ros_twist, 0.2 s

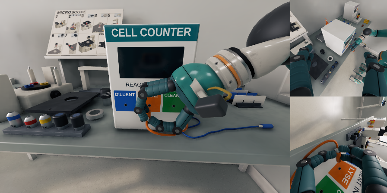R 386 15 80, 16 76 -62, 4 63 78, 4, tips 0 -13 128, 12 7 131, -12 10 130. L 381 260 415, 46 -67 -58, -82 -57 0, 126, tips 0 75 145, 12 -74 147, -12 -74 147. Base. Camera 192 4 198, 94 5 -33, 5 -100 0

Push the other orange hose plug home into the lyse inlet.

right_twist: {linear: {x: 0.022, y: -0.005, z: 0.005}, angular: {x: 0.00, y: 0.04, z: -0.06}}
right_gripper: {position: 0.000}
right_thumb: {thumb_x: 0.000, thumb_y: 0.000, thumb_z: 0.000}
right_index: {index_x: 0.000, index_y: 0.000, index_z: 0.000}
right_middle: {middle_x: 0.000, middle_y: 0.000, middle_z: 0.000}
left_twist: {linear: {x: 0.000, y: 0.000, z: 0.000}, angular: {x: 0.00, y: 0.00, z: 0.00}}
left_gripper: {position: 0.126}
left_thumb: {thumb_x: 0.000, thumb_y: 0.000, thumb_z: 0.000}
left_index: {index_x: 0.000, index_y: 0.000, index_z: 0.000}
left_middle: {middle_x: 0.000, middle_y: 0.000, middle_z: 0.000}
cmd_vel: {linear: {x: 0.000, y: 0.000}, angular: {z: 0.00}}
